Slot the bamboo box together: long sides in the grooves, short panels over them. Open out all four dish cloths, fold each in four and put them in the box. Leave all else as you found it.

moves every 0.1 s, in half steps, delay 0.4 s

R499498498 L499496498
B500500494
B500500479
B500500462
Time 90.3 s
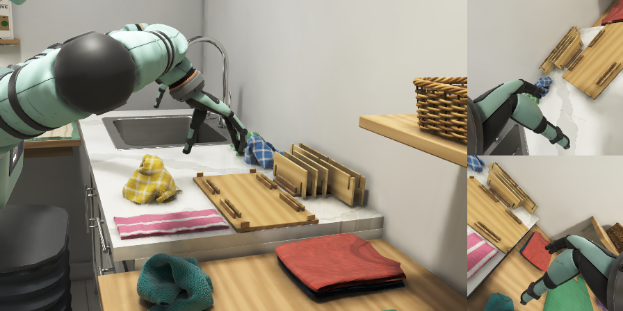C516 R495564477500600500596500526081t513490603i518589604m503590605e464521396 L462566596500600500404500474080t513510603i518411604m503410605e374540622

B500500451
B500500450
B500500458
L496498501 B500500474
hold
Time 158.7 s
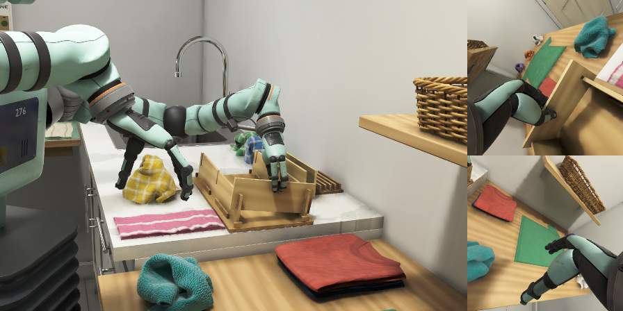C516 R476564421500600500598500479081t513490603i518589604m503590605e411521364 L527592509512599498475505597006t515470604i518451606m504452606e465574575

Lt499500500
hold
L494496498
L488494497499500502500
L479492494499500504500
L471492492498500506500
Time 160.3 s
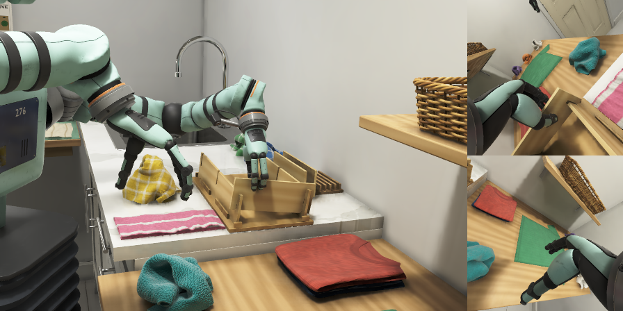C516 R476564421500600500598500479081t513490603i518589604m503590605e411521364 L515590505502600496473505596017t513476604i518446606m503446605e463572579

Lt500495500i500507499m500504500
Lm500504500
Lt500496500i500504500m500505500
Lt500496500i500499500m500505500
Lt500496500m500505500
Lt500496500m500505500
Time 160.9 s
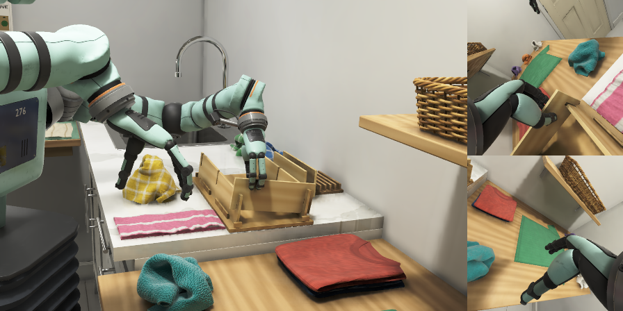C516 R476564421500600500598500479081t513490603i518589604m503590605e411521364 L515590505501600495474505596009t513472604i518451605m503449605e463572579

Lt500498500m500501500
Lt501488495i499508497m501505497
Lt503476488i499516494m501509495
Lt504469481i498520490m501512493
L496496499t504470482m501512493
Li497519490m501513493
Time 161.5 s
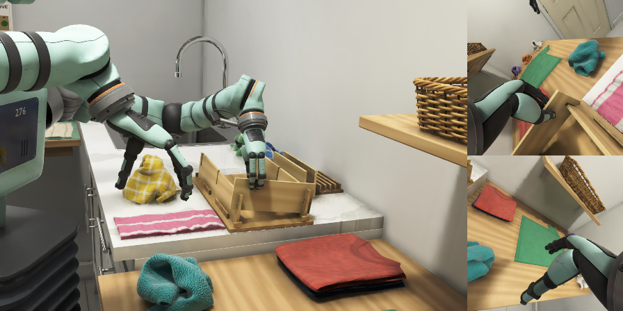C516 R476564421500600500598500479081t513490603i518589604m503590605e411521364 L515590504501600495474505596004t513468605i518450605m503453606e463572579

Lt503471483
hold
hold
L498498499
L496500499
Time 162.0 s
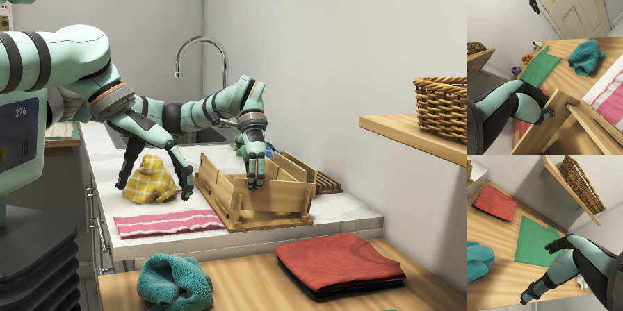C516 R476564421500600500598500479081t513490603i518589604m503590605e411521364 L514590504501600495473505596000t514465604i519453604m506454605e463572579

L494502498
L494504498
L494508498
L494510500
L492512500
L492514498
L492518498
